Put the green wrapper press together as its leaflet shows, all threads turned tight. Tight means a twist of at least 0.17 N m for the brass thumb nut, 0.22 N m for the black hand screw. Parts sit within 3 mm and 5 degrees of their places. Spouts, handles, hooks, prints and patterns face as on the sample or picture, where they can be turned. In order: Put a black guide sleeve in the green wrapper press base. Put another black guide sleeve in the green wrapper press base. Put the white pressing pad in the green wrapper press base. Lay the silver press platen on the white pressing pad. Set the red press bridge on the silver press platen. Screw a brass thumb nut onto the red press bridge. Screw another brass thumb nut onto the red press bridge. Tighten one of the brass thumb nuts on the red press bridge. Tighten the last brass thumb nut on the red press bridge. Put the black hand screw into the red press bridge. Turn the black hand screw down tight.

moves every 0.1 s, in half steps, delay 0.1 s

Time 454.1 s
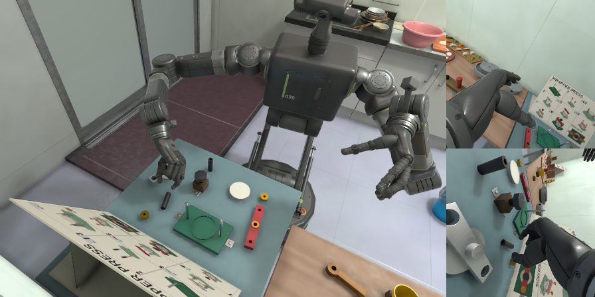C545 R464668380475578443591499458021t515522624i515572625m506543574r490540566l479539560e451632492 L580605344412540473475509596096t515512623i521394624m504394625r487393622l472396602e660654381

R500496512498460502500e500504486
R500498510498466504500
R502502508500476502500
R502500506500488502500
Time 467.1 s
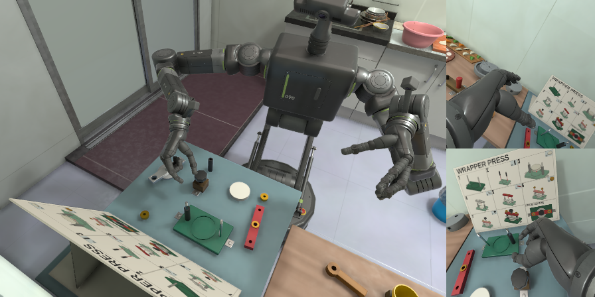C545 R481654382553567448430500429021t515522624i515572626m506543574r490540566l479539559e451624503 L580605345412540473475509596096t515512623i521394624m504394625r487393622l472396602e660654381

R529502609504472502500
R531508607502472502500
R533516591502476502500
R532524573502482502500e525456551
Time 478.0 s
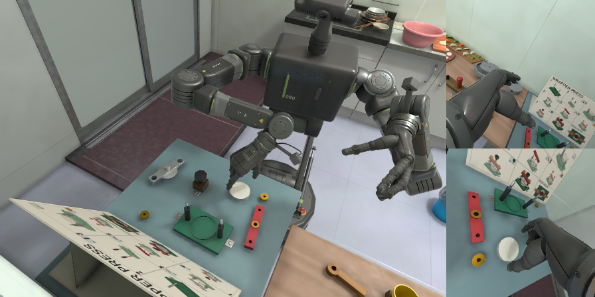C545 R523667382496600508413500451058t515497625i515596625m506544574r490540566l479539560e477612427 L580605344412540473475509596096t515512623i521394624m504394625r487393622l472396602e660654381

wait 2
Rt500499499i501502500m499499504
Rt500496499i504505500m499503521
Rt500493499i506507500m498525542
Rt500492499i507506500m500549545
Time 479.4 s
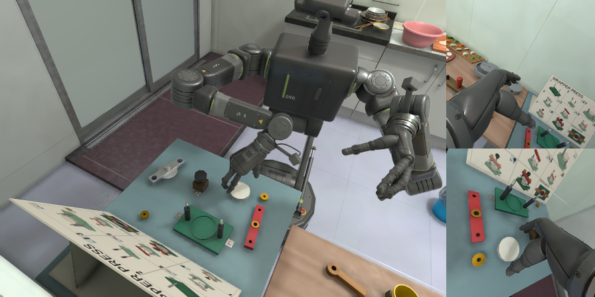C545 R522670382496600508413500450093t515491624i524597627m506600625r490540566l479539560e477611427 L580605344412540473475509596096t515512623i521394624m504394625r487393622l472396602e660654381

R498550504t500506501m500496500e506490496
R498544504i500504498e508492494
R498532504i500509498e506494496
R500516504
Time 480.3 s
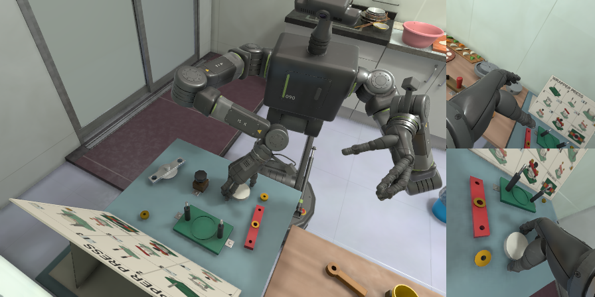C545 R522679382496600508413500450086t515498625i523602626m506596625r490540566l479539559e479610426 L580605344412540473475509596096t515512623i521394624m504394625r487393622l472396602e660654381

Rt500505500i500499499m500495500
R500500502t500506500i501502499
Ri501504498m500495500
Rt500504500i501508498m500495500
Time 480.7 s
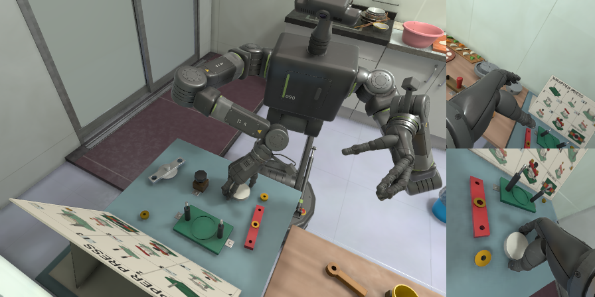C545 R522679382496600508413500450075t515503624i523595627m507591625r490540566l479539560e479610426 L580605344412540473475509596096t515512623i521394624m504394625r487393622l472396602e660654381

Rt500505500m500495500
Rt500505500m500495500
Rt500505500i500503499m500495500
Rt500501500m500499500
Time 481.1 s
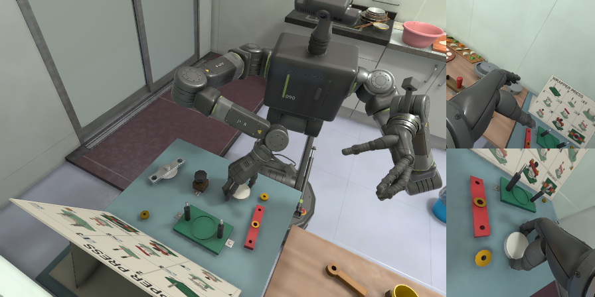C545 R522679382496600508413500450073t515507624i524603625m507586625r490540566l479539560e479610426 L580605344412540473475509596096t515512623i521394624m504394625r487393622l472396602e660654381

Rt500508500i499497501m500497499r500500499l500500498
Rt500515500i499494502m500493499r500500497l501500497
Rt500518499i500492502m500491499
Rt500515499r500500497l501501497
Rt500514499i500496501m500488499r500500497
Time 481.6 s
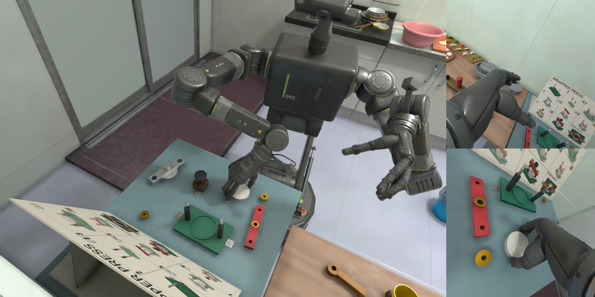C545 R522679382496600508413500450066t516511625i523595627m507588626r490540563l479539557e479610426 L580605344412540473475509596096t515512623i521394624m504394625r487393622l472396602e660654381

Ri500498500m500487498l500500498
Rr500500497l500500498
hold
Rt499514498m500486498r500500497l500501498
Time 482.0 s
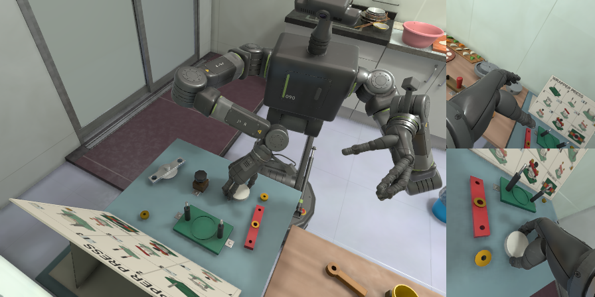C545 R522679382496600508413500450065t516511625i523593627m507588625r490540560l479540555e479610426 L580605344412540473475509596096t515512623i521394624m504394625r487393622l472396602e660654381

R498494502
R498482502t499515498i500499500r500501498l500501498
R496464496500496500500e500458506
R486446484500486500500e494438516
R471432467500474500500r499501499l500501499e485436528
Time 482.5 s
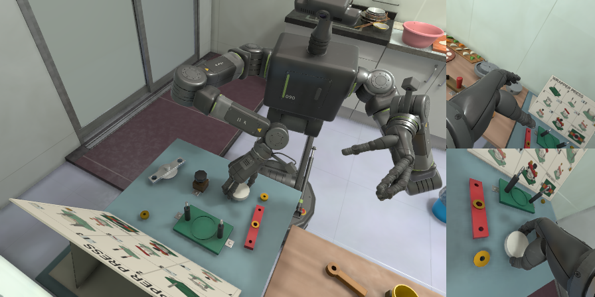C545 R522677382496600508414500449064t516511624i523592627m507588625r490540558l479541552e479608426 L580605344412540473475509596096t515512623i521394624m504394625r487393622l472396602e660654381

R455434451500464500500e467458541
R446440438500458500500e461478545
R440450430500456500500r500501499e459498543
R438456428498456500500e465504537
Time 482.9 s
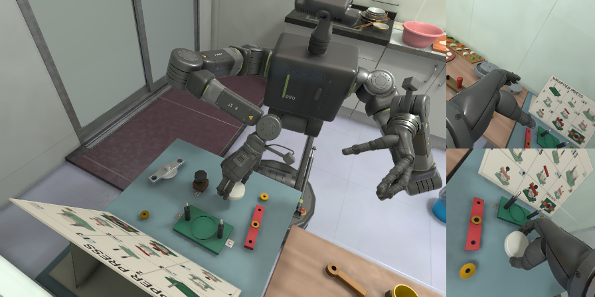C545 R514664372494600507428501430064t516511624i523592627m507588625r490541557l478542551e472598434 L580605344412540473475509596096t515512623i521394624m504394625r487393622l472396602e660654381

R436464426498454500500e471502533
R434470424498454500500
R434478424498454500500
R440496432498460500500
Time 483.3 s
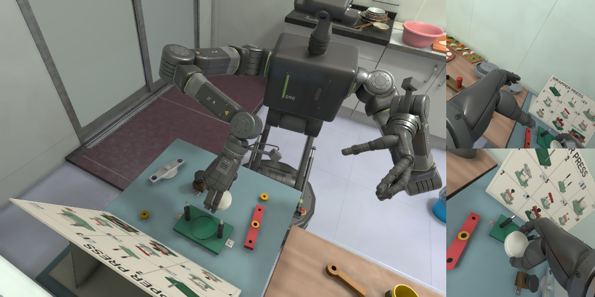C545 R502658358492600505451501413064t516511624i523592627m507588625r490542556l478542551e468599440 L580605344412540473475509596096t515512623i521394624m504394625r487393622l472396602e660654381

R453520447500470500500
R469544465500482500500
R486562484
R496568496e500532492
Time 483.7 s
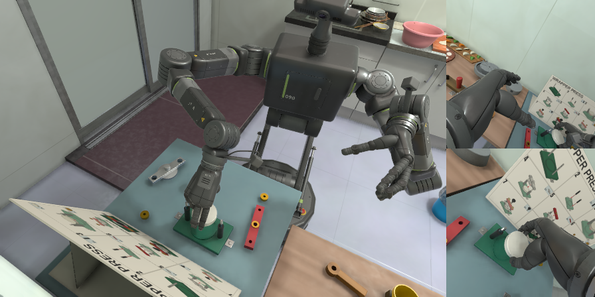C545 R493662348492600504468501405064t516511624i523592627m507588625r490542556l478542551e467605439 L580605344412540473475509596096t515512623i521394624m504394625r487393622l472396602e660654381

R502556502e502522492
R502538502
R502516502
hold
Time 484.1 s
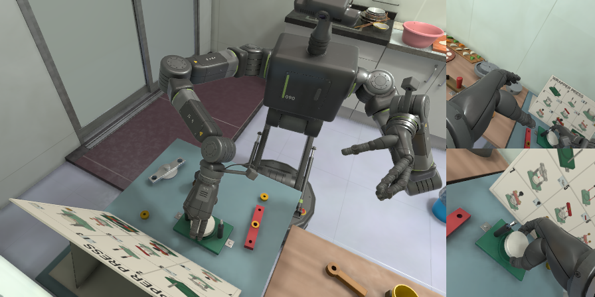C545 R493672348492600503468501405064t516511624i523592627m507588625r490542556l478542551e467608438 L580605344412540473475509596096t515512623i521394624m504394625r487393622l472396602e660654381

hold
hold
R502502508498500498500
R502506512498500496500
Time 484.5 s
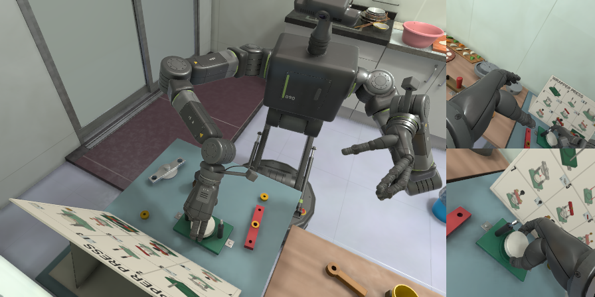C545 R493673348492600503468500405064t516511624i523592627m507588625r490542556l478542551e467608438 L580605344412540473475509596096t515512623i521394624m504394625r487393622l472396602e660654381

R502510510
R502510506
R502510502
R502508502
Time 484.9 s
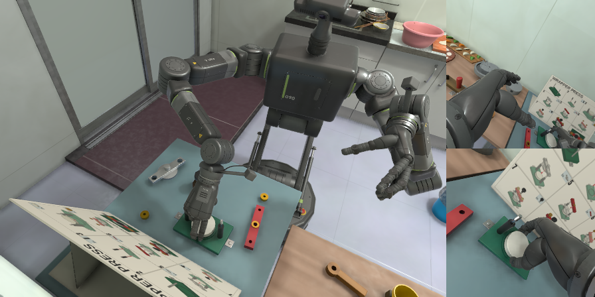C545 R494675349494600503468500405064t516511624i523592627m507588625r490542556l478542551e466610439 L580605344412540473475509596096t515512623i521394624m504394625r487393622l472396602e660654381

hold
hold
Rt499511499m500489499r500501500
R500500502t500504500m500496500
Rt500499500m500501500r500499500
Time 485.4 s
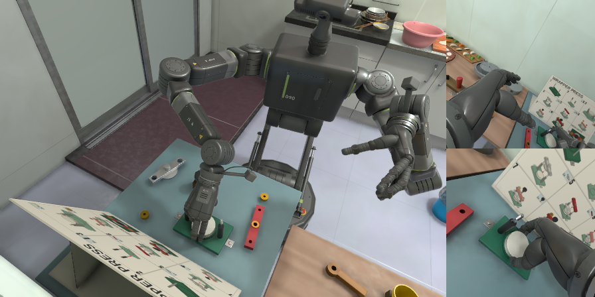C545 R494676349493600502468500405065t516511624i523592627m507588625r490542556l478542551e466610439 L580605344412540473475509596096t515512623i521394624m504394625r487393622l472396602e660654381

Rt500499500i500502500r500499500
Rt500499500i500503500m500502500
R500498502t500498500i500503500m500503500
Rt500493500i500505499m500508500r500500501l500499501
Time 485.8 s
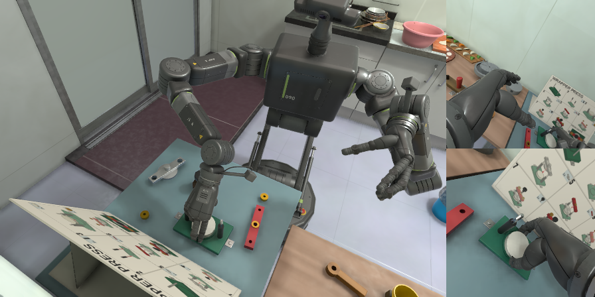C545 R494676349493600502468500405069t516509624i523595627m507589625r490541556l478542551e466610439 L580605344412540473475509596096t515512623i521394624m504394625r487393622l472396602e660654381

Rt500488500i500507498m500510500r500499502l500500503
Ri500507498m500507500r500499506l501498505
R500494502t499494500m500502500r500499505l500499503
R502478502i500504499m500499500l501497504
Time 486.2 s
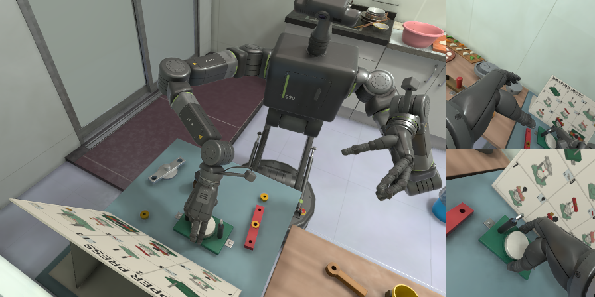C545 R494676349494600503468500405088t516497624i523602626m507598625r490540561l478540555e466610439 L580605344412540473475509596096t515512623i521394624m504394625r487393622l472396602e660654381

R500458502i501500500r500500502
R500430502500498500500i500498500r500500502l501499503
R498410506500494500500i500497500r500500502e498460512
R489402518500482500500i500496500r500500502e487456530
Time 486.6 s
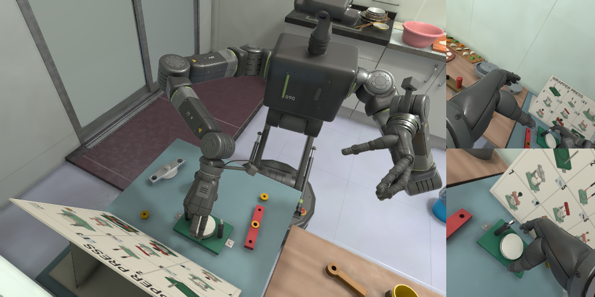C545 R494665349494600503469500405087t515497625i524600626m507597625r490540564l479538558e466606441 L580605344412540473475509596096t515512623i521394624m504394625r487393622l472396602e660654381

R479410535500468502500i500496500r500500502l500501501e472462553
R468430555500458502500
R460450569498456502500
R454468577498456500500
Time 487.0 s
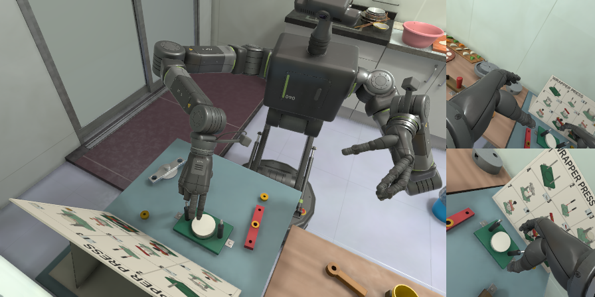C545 R490652356492600501488500401085t515497625i524596626m507597625r490540566l479539559e461601449 L580605344412540473475509596096t515512623i521394624m504394625r487393622l472396602e660654381

R452482583500456500500
R452494583500454500500
R452504583500454502500
R450510583500454502500
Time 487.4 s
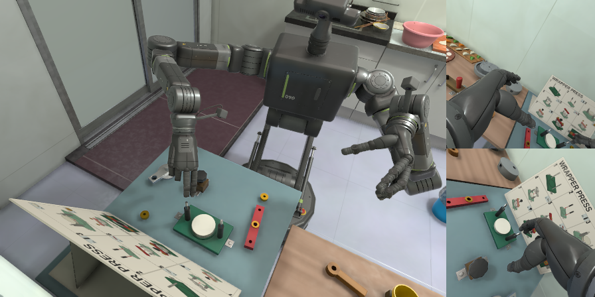C545 R479650373492600497521499402085t515497625i524596626m507597625r490540566l479539559e452605471 L580605344412540473475509596096t515512623i521394624m504394625r487393622l472396602e660654381

R452516583500456502500
R454522581500456502500
R454526579500454502500
R454530577500454502500
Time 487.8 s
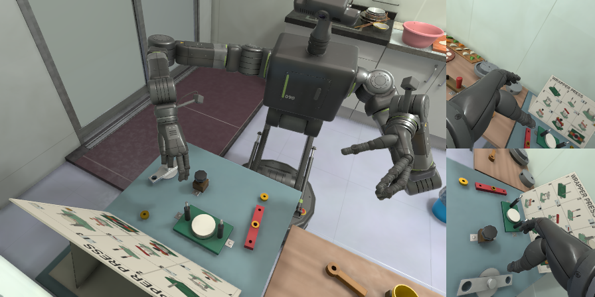C545 R470654387492600494548499412085t515497625i524596626m507597625r490540566l479539559e449611487 L580605344412540473475509596096t515512623i521394624m504394625r487393622l472396602e660654381

R454536575500454502500
R458540569500460502500
R464542559500466502500
R477538539502480500500
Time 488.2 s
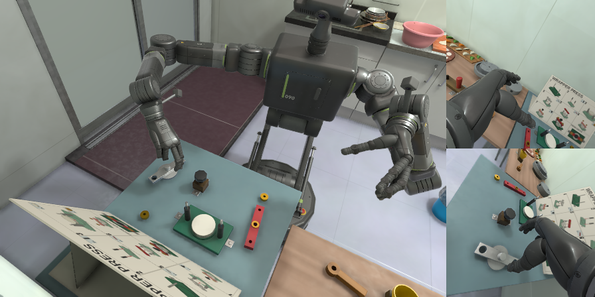C545 R462661400493599492569499427085t515497625i524596626m507597625r490540566l479539559e450615496 L580605344412540473475509596096t515512623i521394624m504394625r487393622l472396602e660654381

R487530522502490500500
R496518510
hold
hold
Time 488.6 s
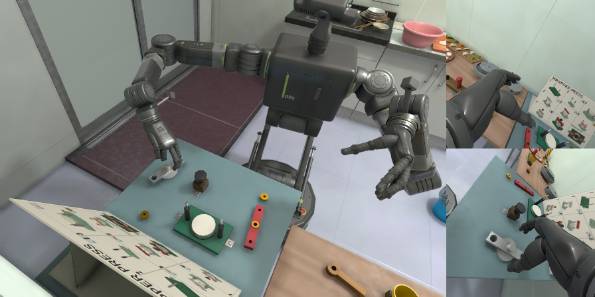C545 R460666403493600493572500431085t515497625i524596626m507597625r490540566l479539559e450616498 L580605344412540473475509596096t515512623i521394624m504394625r487393622l472396602e660654381

R502496500
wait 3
R504496498
hold
hold
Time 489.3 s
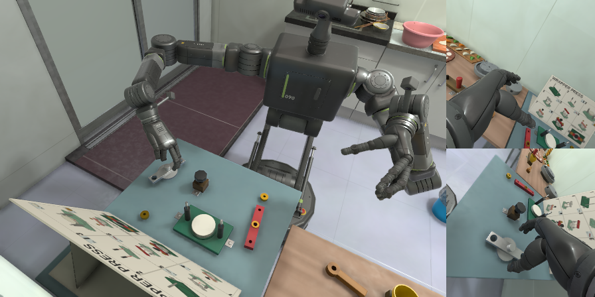C545 R460666403493599493572500431085t515497625i524596626m507597625r490540566l479539559e450616498 L580605344412540473475509596096t515512623i521394624m504394625r487393622l472396602e660654381

R504496500
hold
hold
R502508502t500505500i500495500m500494500
R500520502t500510500i500490500m500489500e500498502
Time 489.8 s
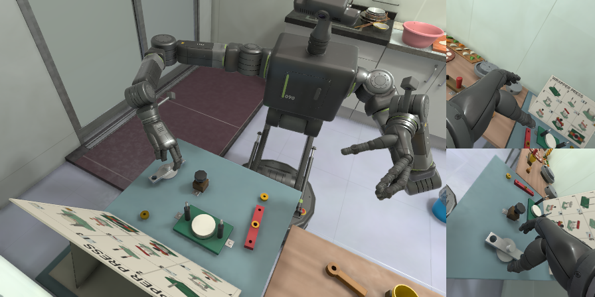C545 R460665403493599493572500431085t515497625i524596626m507597625r490540566l479539559e450616497 L580605344412540473475509596096t515512623i521394624m504394625r487393622l472396602e660654381

R500530502t500511500i500489500m500488500e500498498
R500532500t500510500i500489500m500488500
R502534498t500510500i500489500m500488500
R500534500t500510500i500490500m500495500
